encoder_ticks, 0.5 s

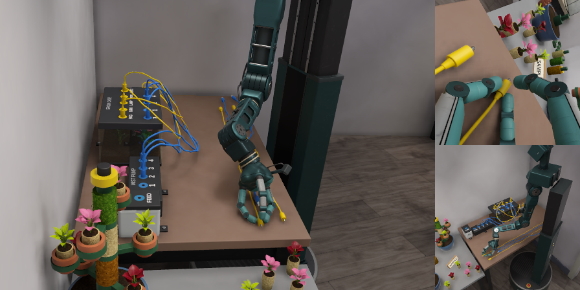R joints -43 3 80 47 -74 6, 310 401 799, 30 80 -53, 90 -6 43, 19, tips 0 -17 152, 16 9 152, -16 9 152. Torso joints 722. Base. Camera 954 1228 1529, -46 -77 -45, -88 47 8
1553,2086,2955,2588,1203,2115,19,0,-17,152,16,9,152,-16,9,152,722,0,0,2048

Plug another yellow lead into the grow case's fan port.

1553,2085,2953,2588,1203,2115,0,0,-8,148,3,2,146,-4,2,146,722,0,0,2048
